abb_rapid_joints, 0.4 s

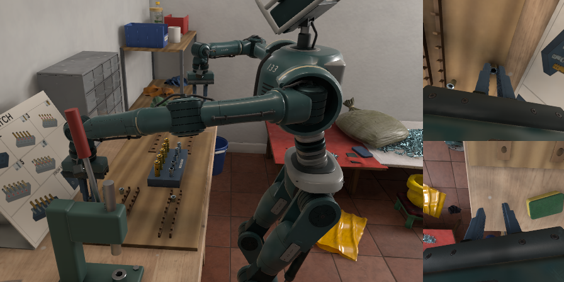R joints 94 79 -91 121 -88 92 -62, 366 -339 133, 1 1 -100, 97 26 1, 32. L joints 89 23 -112 41 -73 75 -74, 626 269 33, -1 0 -100, 100 0 -1, 14. Torso joints 428. Base. Camera 252 1066 598, 4 -90 -42, -100 -5 3
T_ROB_R: MoveAbsJ [93.9,78.5,-90.9,121.2,-87.7,91.7,-62.3], vmax, fine, tool0;
T_ROB_R: g_MoveTo 32.0;
T_ROB_L: MoveAbsJ [89.4,22.9,-112.1,41.5,-73.0,75.4,-73.9], vmax, fine, tool0;
T_ROB_L: g_MoveTo 13.8;
Set_torso [428.2];
Set_base [0.0,0.0,0.0];

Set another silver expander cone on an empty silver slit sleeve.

T_ROB_R: MoveAbsJ [94.0,78.6,-90.9,121.2,-87.7,91.7,-62.2], vmax, fine, tool0;
T_ROB_L: MoveAbsJ [94.1,27.2,-111.2,51.0,-73.3,76.8,-74.8], vmax, fine, tool0;
T_ROB_L: g_MoveTo 0.0;
